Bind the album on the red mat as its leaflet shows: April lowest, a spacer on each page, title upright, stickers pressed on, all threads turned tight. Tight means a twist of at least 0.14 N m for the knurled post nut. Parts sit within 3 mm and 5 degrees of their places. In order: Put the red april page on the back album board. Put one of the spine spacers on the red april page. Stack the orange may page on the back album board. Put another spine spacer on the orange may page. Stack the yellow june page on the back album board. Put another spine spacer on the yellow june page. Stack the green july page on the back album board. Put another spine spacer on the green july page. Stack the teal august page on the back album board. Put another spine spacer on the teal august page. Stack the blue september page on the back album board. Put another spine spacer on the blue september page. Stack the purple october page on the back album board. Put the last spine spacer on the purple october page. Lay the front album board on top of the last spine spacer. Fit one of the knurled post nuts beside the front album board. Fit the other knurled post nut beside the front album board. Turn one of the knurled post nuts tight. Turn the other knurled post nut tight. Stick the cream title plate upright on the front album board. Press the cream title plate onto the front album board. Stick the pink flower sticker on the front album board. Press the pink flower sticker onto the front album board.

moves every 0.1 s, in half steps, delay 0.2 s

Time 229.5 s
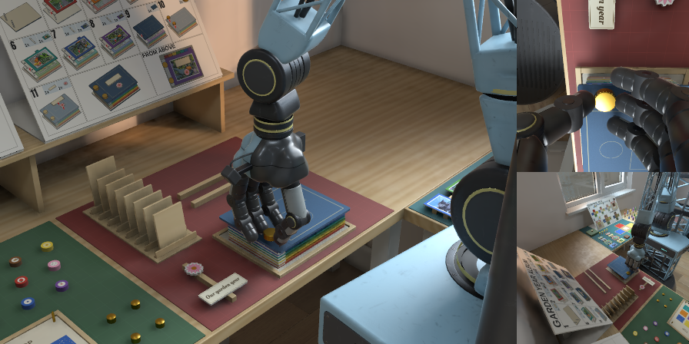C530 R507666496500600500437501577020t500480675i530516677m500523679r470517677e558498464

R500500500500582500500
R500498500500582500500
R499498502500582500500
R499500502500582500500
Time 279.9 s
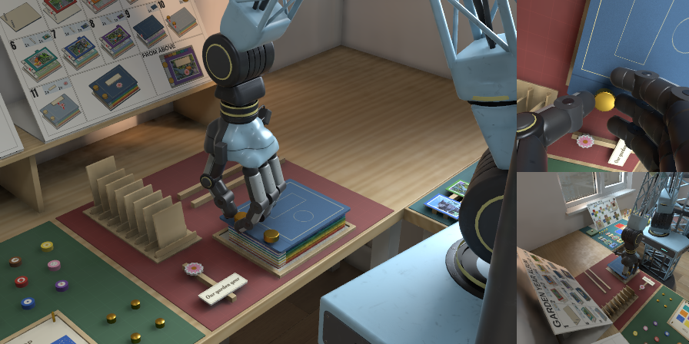C530 R494666509500600499588499452020t500479675i530516676m500523678r470517676e543502465

R500500500500490500500t500499500i500501500m500501500r500501500
R500498500500484500500
R500500500500456500500t500499500i500502500m500501500r500502500
R501500498500426500500t500499500i500502500m500501500r500502500
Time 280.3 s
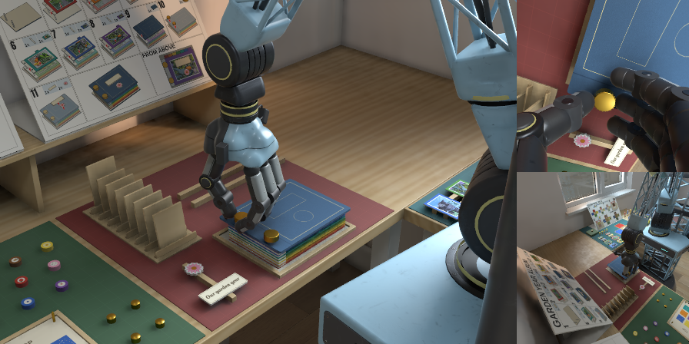C530 R493666509500600499591499459023t500478675i530516676m500524679r470517676e543502465

R501500498500408500500t500495500i500505500m500505500r500505500
R501500498500404500500t500491500i500509501m500506499r500508501
R501500498500404500500i500509501m500503499r500508501
R501500498500404500500i500507501r500506501
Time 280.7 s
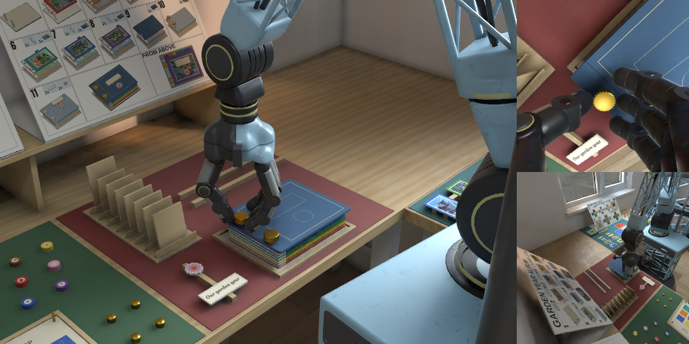C530 R494666508501600499600499507028t500476675i530520676m500527679r470520677e545502467

R501498498500404500500t500498500r500504501
R500500500500404500500
R500500500499404502500
R503500499499406502500
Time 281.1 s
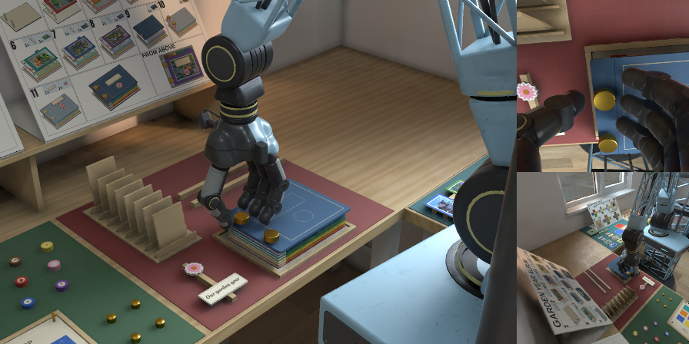C530 R494666508501600500573500569037t500469675i530528678m500529678r470527678e547502470

R503500499500406500500
R503500499500404500500e515502524
R502500501500404500500
R504500502500404500500
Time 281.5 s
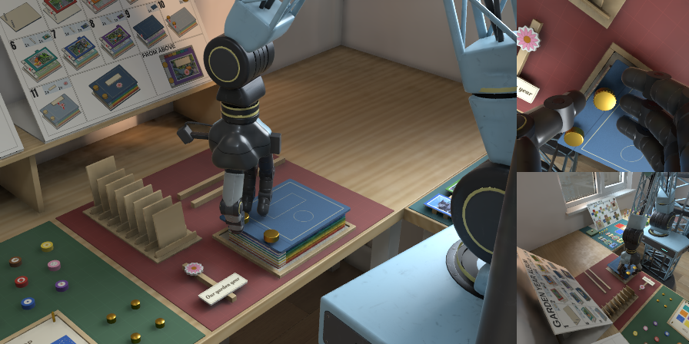C530 R494666508501600500514500599037t500469675i530528678m500529678r470528678e550502473

R502500501500404500500
R500500500498406499500
R502500501498406499500
R502500501500404500500
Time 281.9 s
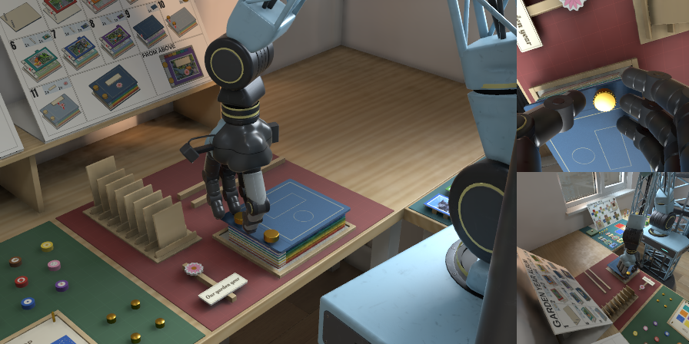C530 R494666508500600500448500585037t500469675i530528678m500529678r470528678e553502477

R502500501500404500500
R501500503499406502500
R501500503500406500500
R501500503500404500500e521508531
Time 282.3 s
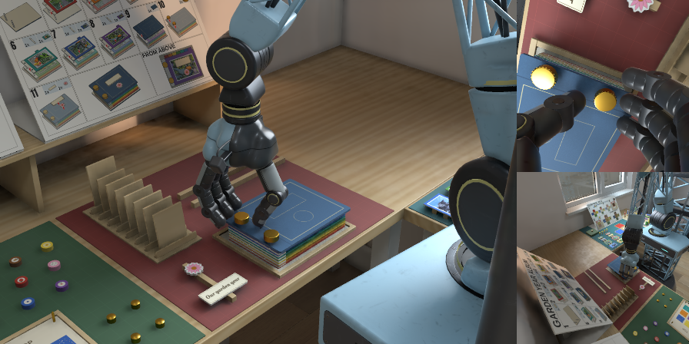C530 R494666508500600500404500526037t500469675i530528678m500529678r470528678e557503483

R500500500500404500500
R499500502500404500500
R499500502500404500500
R499500502500406500500
